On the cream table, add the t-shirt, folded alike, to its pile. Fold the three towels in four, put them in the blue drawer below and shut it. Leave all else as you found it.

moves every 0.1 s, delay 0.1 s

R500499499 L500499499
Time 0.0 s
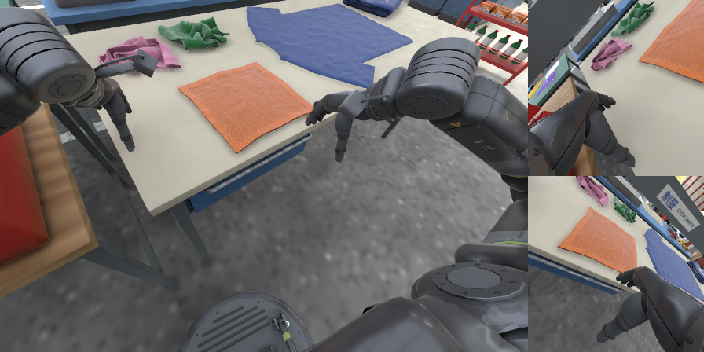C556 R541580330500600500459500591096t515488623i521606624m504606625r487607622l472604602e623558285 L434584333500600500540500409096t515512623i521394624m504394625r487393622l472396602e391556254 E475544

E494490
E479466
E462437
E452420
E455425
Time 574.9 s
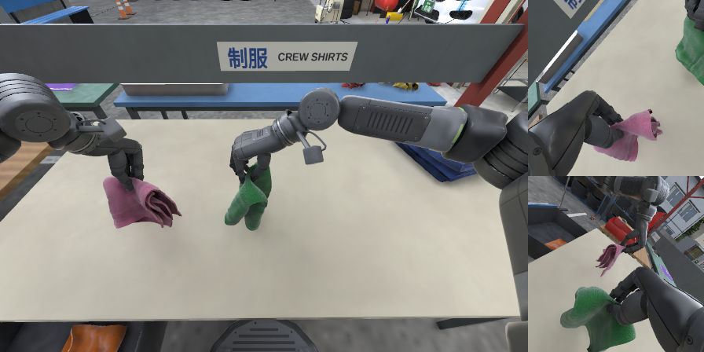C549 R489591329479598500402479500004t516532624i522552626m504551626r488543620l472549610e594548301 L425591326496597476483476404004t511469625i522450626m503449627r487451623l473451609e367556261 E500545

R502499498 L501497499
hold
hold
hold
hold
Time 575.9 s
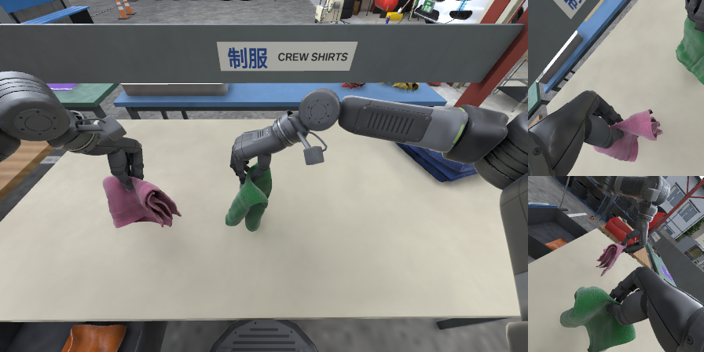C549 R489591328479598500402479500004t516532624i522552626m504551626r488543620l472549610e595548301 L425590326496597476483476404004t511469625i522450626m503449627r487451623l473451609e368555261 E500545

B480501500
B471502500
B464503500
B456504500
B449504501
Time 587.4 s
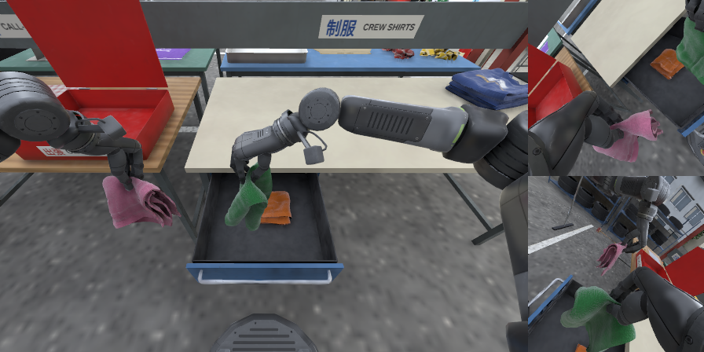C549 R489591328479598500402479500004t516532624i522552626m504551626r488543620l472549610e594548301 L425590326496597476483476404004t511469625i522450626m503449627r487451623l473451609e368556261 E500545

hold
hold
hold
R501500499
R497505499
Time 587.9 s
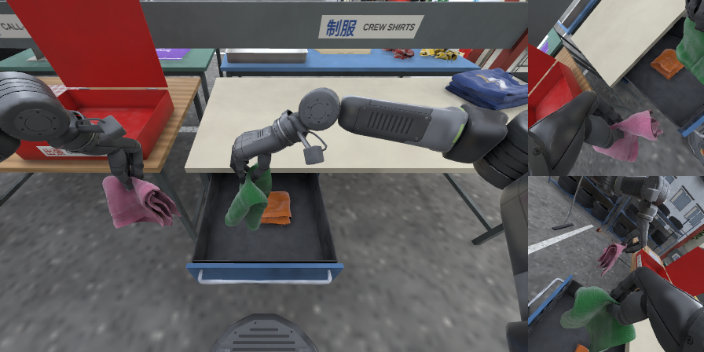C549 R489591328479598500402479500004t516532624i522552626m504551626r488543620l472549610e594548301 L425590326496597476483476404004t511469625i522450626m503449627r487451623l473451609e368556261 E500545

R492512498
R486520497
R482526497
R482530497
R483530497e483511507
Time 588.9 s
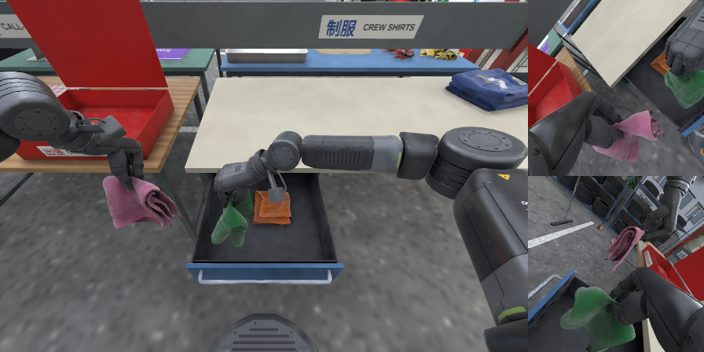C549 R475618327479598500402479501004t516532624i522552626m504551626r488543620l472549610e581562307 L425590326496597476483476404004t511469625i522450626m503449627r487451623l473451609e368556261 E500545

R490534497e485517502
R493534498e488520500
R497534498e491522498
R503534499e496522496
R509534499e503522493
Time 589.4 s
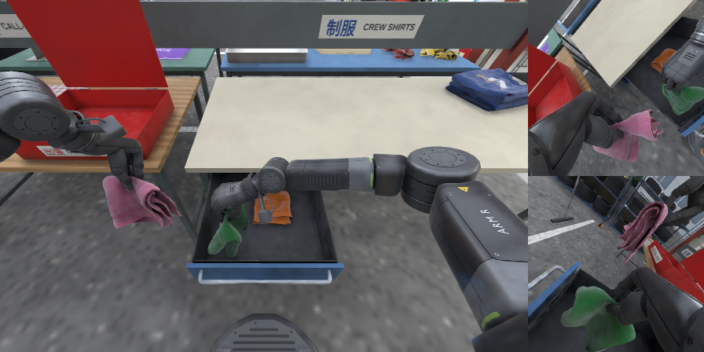C549 R471636326479598500402479501004t516532624i522552626m504551626r488543620l472549610e575572306 L425590326496597476483476404004t511469625i522450626m503449627r487451623l473451609e368556261 E500545

R518528499e510520491
R526521499e518515489
R532518500e523513488
R534517499e524512487
R533517499e523512486
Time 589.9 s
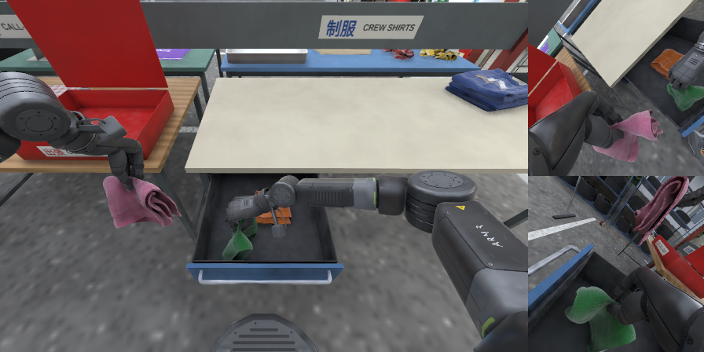C549 R482650326479598500402479501004t516532624i522551626m504551626r488543620l472549610e585581300 L425590326496597476483476404004t511469625i522450626m503449627r487451623l473451609e368556261 E500545

R532518499e520513485
R532520500e519514484
R530519500e517512485
R524515499
R518511499
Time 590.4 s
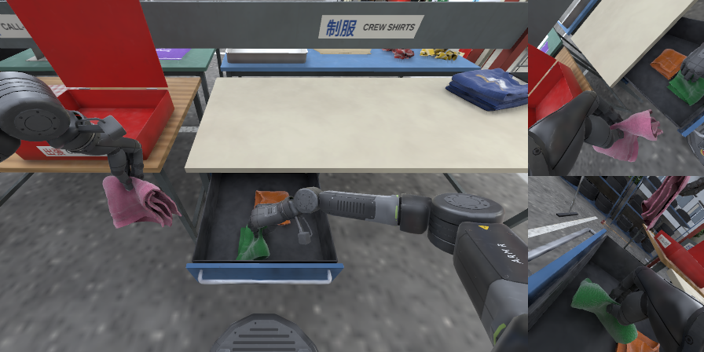C549 R496658326479598500402479501004t516532624i522551626m504551626r488543620l472549610e592586294 L425590326496597476483476404004t511469625i522450626m503449627r487451623l473451609e367556261 E500545

R510505499
R504501500
hold
hold
hold
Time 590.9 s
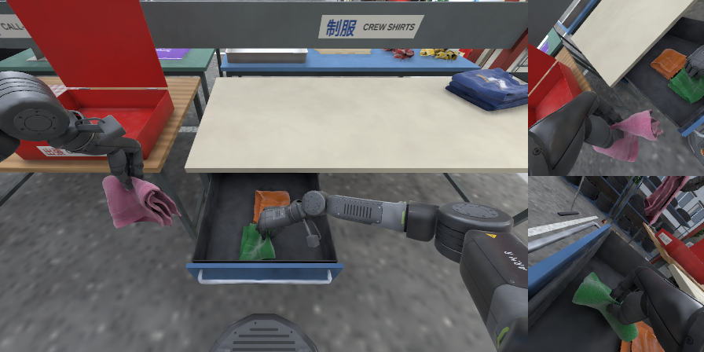C549 R501662326479598500402479501004t516532624i522551626m504551626r488543620l472549610e595588291 L425590326496597476483476404004t511469625i522450626m503449627r487451623l473451609e368556261 E500545

hold
hold
R500499500
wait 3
R505502499
R509505499500500499500
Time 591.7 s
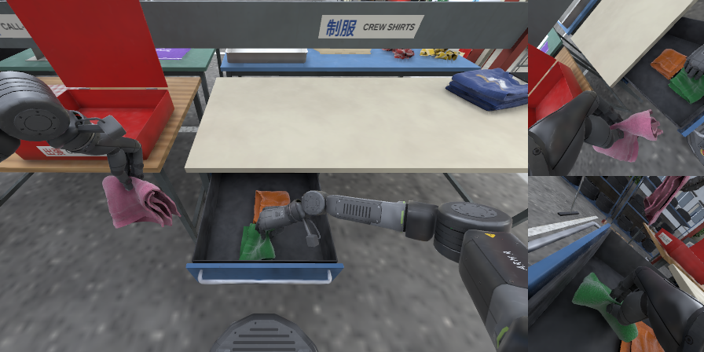C549 R501662326479598500402479501004t516532624i522551626m504551626r488543620l472549610e595589291 L425590326496597476483476404004t511469625i522450626m503449627r487451623l473451609e368556261 E500545

R515509499
R518511499500500498500
R521512499
R520511500500500498500
R521511500500500497500
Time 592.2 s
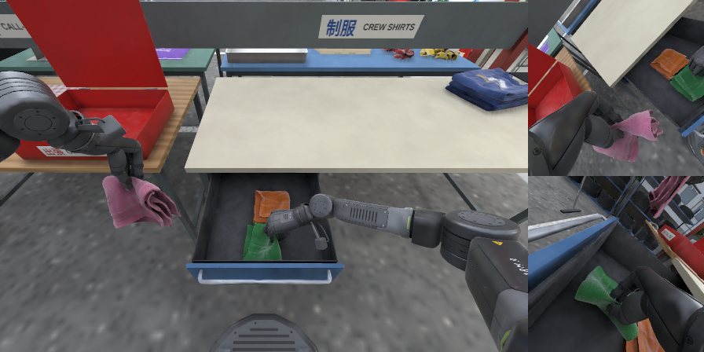C549 R510668326482598500402482501004t516532624i522551626m504551626r488543620l472549610e598591287 L425590326496597476483476404004t511469625i522450626m503449627r487451623l473451609e367556261 E500545

R521511500500500497500e507499495
R522511499500500497500e507499495
R521511499500500497500e506500495
R521510499500500497500e507500494
R521509500500500497500e506500495
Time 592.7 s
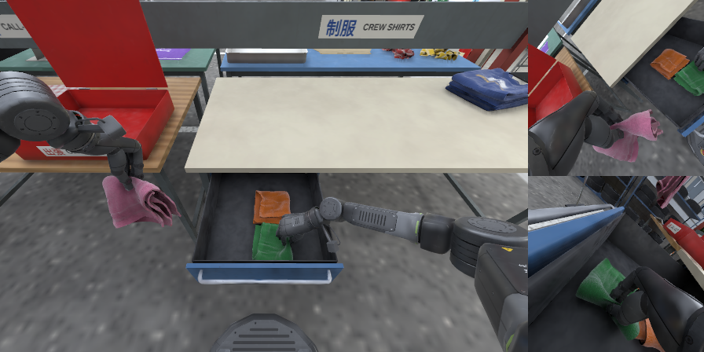C549 R521674326487599500401487501004t516532625i522551626m504550626r488543620l472549610e602591285 L425590326496597476483476404004t511469625i522450626m503449627r487451623l473451609e367556261 E500545

R517507499e505500496
R513505499500500498500
R508503499
hold
hold
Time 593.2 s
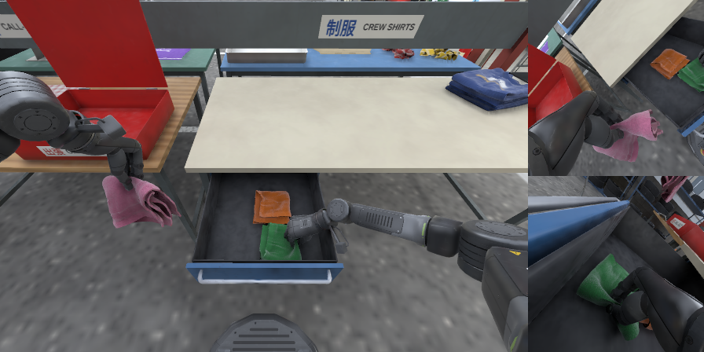C549 R527676326490599500401490500004t516532625i522551626m504550626r488543620l472549610e603591283 L425590326496597476483476404004t511469625i522450626m503449627r487451623l473451609e367556261 E500545

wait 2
R501500500t504542478i496476488m501489493r500502500l499503500
R502499500t501521492i498497497m500505498r499512502l497513502
R503499500t499492500i500522502m500524500r499532503l498526501
R503499499500500499500t499481500i499527500m500528500r499530502l500527500
R502499499t499475500i499524498m500525499r501520500
R502498500500500499500t499483500i499520496m500513499r501511499l501510499
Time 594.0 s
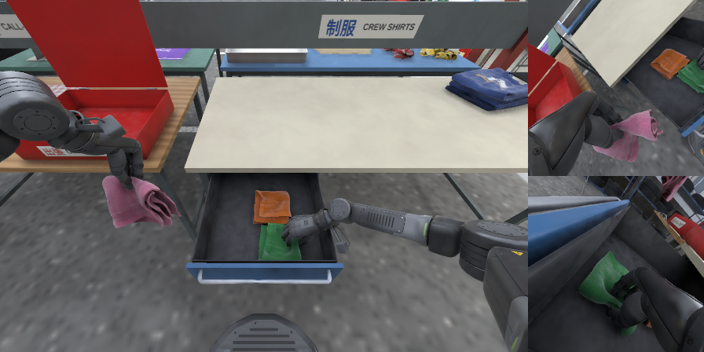C549 R528676326490600500400490501044t515518624i521576626m504578626r487575623l471578610e604591283 L425590326496597476483476404004t511469625i522450626m503449627r487451623l473451609e367555261 E500545

R503498500t500494500i500509498m500504500r501507499l502506499
R503497500501500499500t500501500i500501500
R503498499501500499500t500502500m500499500l501502499
R503498499500500499500i500496501m500499500
R503498499500500499500
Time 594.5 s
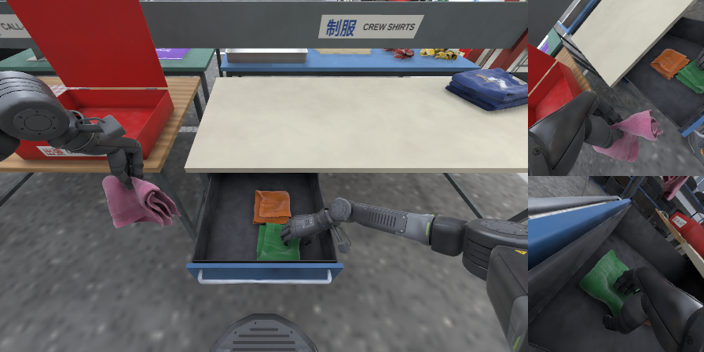C549 R529676326492600500400492501054t515513624i521582625m504582625r488582622l473583609e604590283 L425590326496597476483476404004t511469625i522450626m503449627r487451623l473451609e367556261 E500545

R503498500500500499500
R504498500500500499500
R504498499500500499500
R503498499500500499500
hold
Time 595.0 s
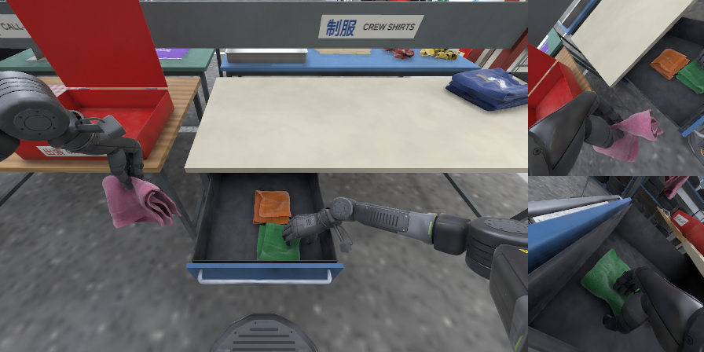C549 R531675326494600500400494500053t515513624i521581625m504581625r488582622l473584609e605588283 L425590326496597476483476404004t511469625i522450626m503449627r487451623l473451609e367556261 E500545

hold
hold
R501496499500500499500
R502492499500500497500
R503488500500500496500
R502485500500500496500
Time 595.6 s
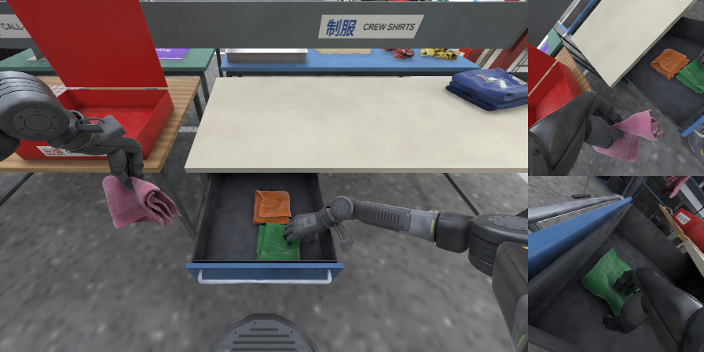C549 R531672326498600500400498501053t515513624i521581625m504581625r488582622l473584609e606586284 L425590326496597476483476404004t511469625i522450626m503449627r487451623l473451609e367556261 E500545

R501483499
R501483499
R501483499
R501484500e504489502
R500486500
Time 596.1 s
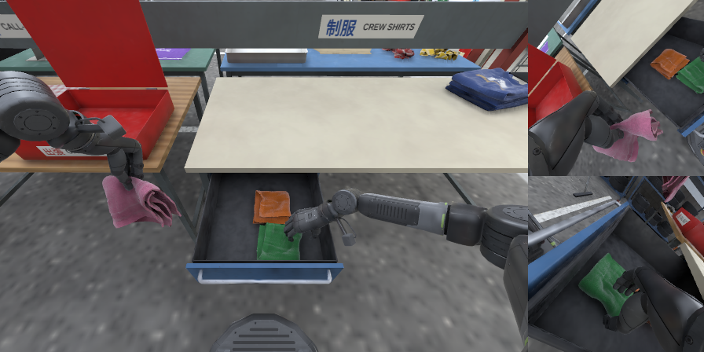C549 R532664326500600500400500501053t515513624i521581625m504581625r488582622l473584609e608580285 L425590326496597476483476404004t511469625i522450626m503449627r487451623l473451609e367556261 E500545

R500490499
R500494499
hold
hold
hold
R501493499 L509499499
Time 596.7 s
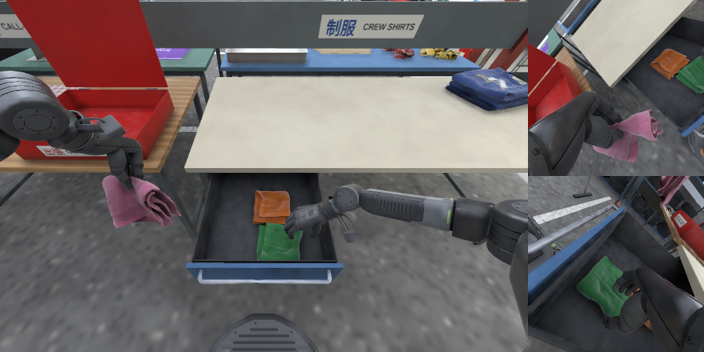C549 R532662326500600500400500501053t515513624i521581625m504581625r488582622l473584609e609578285 L425590326496597476483476404004t511469625i522450626m503449627r487451623l473451609e367555261 E500545

R501486499 L518500499
R501477499 L529502498500499500500
R501472498 L536504498
R502470497 L539507498500499501500
R502470497e508483498 L537509498
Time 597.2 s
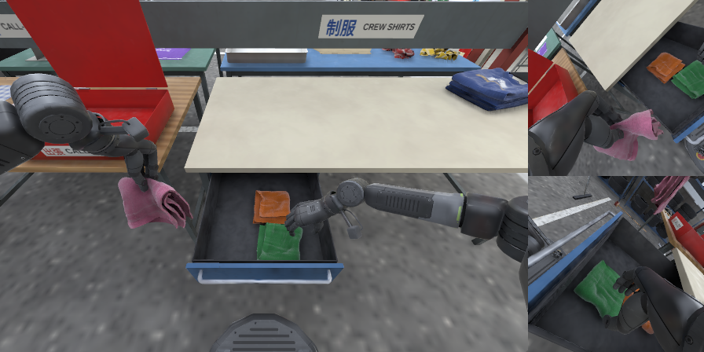C549 R532654326500600500400500501053t515513624i521581625m504581625r488582622l473584609e612574285 L435591326496597476484476404004t511469625i522450626m503449627r487451623l473451609e371557269 E500545

R502472496e507483498 L534511498500499500500
R502472496 L532513498
R502473495500501500500 L531515498500498500500
R502474495500502500500 L530517498
R503474494500503500500 L530520498501498500500
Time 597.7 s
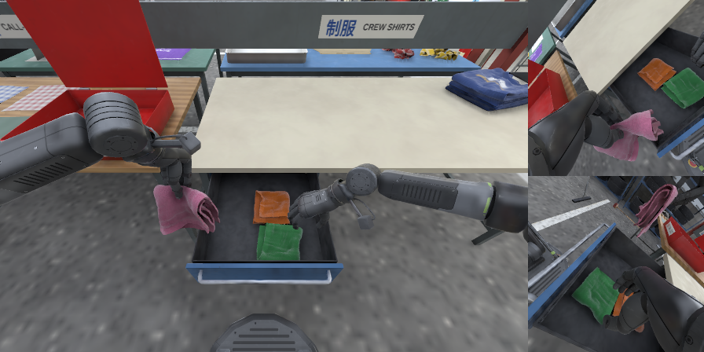C549 R533638324500600500400500502053t515513624i521581625m504581625r488582622l473584609e616565282 L454599325496597476486475404004t511469625i522450626m503449627r487451623l473451609e382562284 E500545

R504475494500503500500 L530525497501497500500e519512518
R504476493500503500500 L526528497e518513515
R504477492500503500500 L522531498500498500500e515517511
R504480491500503500500 L514531499500498499500e511517505
R504481491500503500500 L509531498
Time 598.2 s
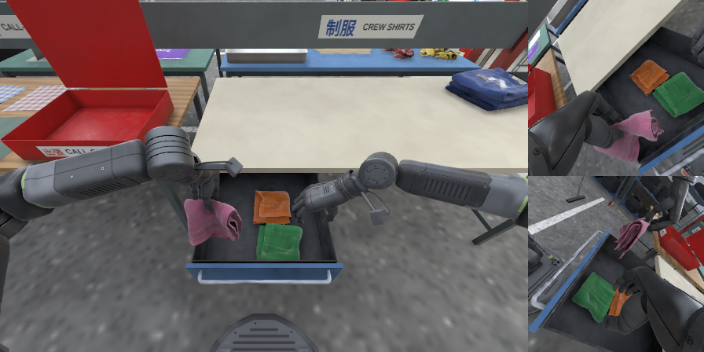C549 R535626321500600500400500507053t515513624i521581625m504581625r488582622l473584609e621560277 L468614324497597476490476404004t511469625i522450626m503449627r487451623l473451609e391570291 E500545

R504482490499504500500 L505534498500499500500
R504484489499505500500 L503535498
R504486489500506500500 L502536499
R503488489500505500500 L501536499
R503491490500505500500 L500536502501500500500
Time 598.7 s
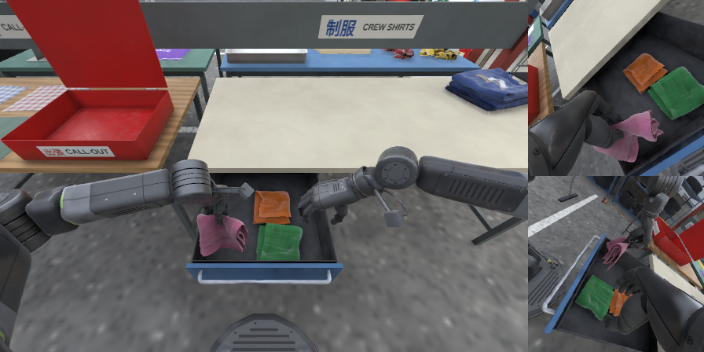C549 R537618316500600500401500516053t515513624i521581625m504581625r488582622l473584609e625557272 L470632324497597475491475404004t511469625i522450626m503449627r487451623l473451609e393579289 E500545

R503494491500505500500 L500535506e504513497
R502496492500504500500 L500531513e506510501
R501496493500504500500 L499526520500499500500e508508503
R501497495500503500500 L499522526501498500500e511507505
R501498496500502500500 L500519530501498500500
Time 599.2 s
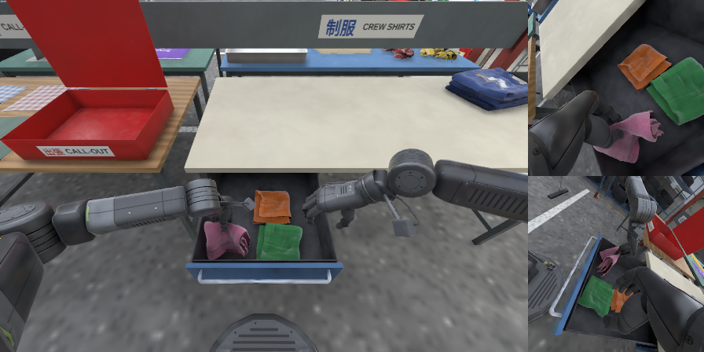C549 R538616312500600500403500523053t515513624i521581625m504581625r488582622l473584609e627556268 L470648330497597475491475404004t511469625i522450626m503449627r487451623l473451609e395584289 E500545

R501499496500502500500 L499520529501498500500
R501499496500502500500 L499521527
R500499497 L500518521502499499500
R499499498500501500500 L500513515
L499506507501499500500
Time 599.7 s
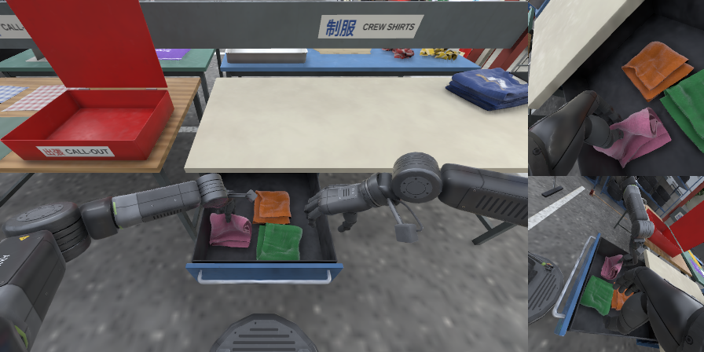C549 R539616310500600500404500526053t515513624i521581625m504581625r488582622l473584609e628555266 L471660345499597477493477403004t511468625i522450626m503449627r487451623l473451609e403589292 E500545

L499501502501499500500
hold
hold
hold
hold
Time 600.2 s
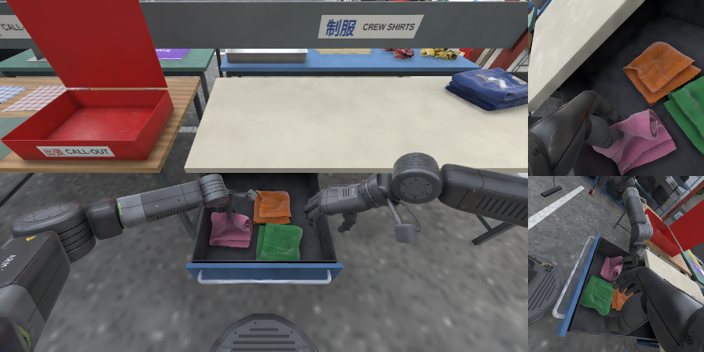C549 R539616310499600500404499527053t515513624i521581625m504581625r488582622l473584609e628555266 L470661346499597478494478403004t511468625i522450626m503449627r487451623l473451609e403589292 E500545

L499500499
R499499499 L498500500
hold
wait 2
L500502502
L500505505501500500500
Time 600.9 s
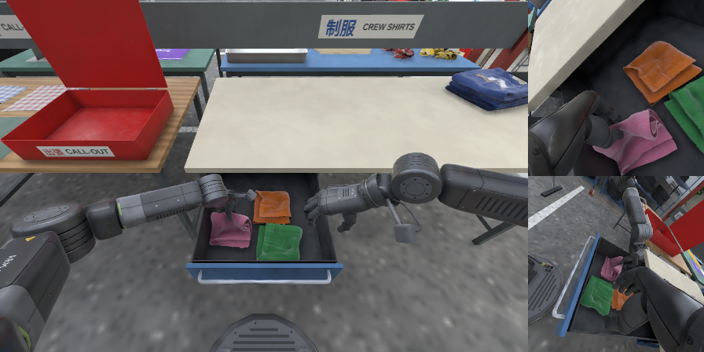C549 R538616310499600500404499527053t515513624i521581625m504581625r488582622l473584609e628555266 L470661347499597478494478403004t511468625i522450626m503449627r487451623l473451609e404589292 E500545

R499499499 L500509509503499500500
L500512512504499500500
L500514513503499500500
L500514514503499500500
L500514514504499500500
